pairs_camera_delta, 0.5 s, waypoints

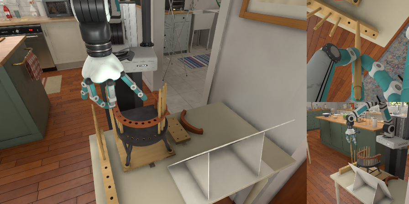R -132 2 497, 0 82 57, -9 57 -82, 3, tips 0 -9 145, 100 -33 140, 5 8 146, -5 7 146, -89 -29 145. Base. Camera 662, 0 -82 -58

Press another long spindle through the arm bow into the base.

position x=+91 y=-71 z=+0 rotation rx=+0.0 ry=-10.8 rz=-7.9 grip=+13 thumb thumb_x=+0 thumb_y=+26 thumb_z=-21 index index_x=+0 index_y=+0 index_z=+0 middle middle_x=-14 middle_y=-19 middle_z=-17 ring ring_x=+14 ring_y=-21 ring_z=-19 little little_x=+0 little_y=+0 little_z=+0
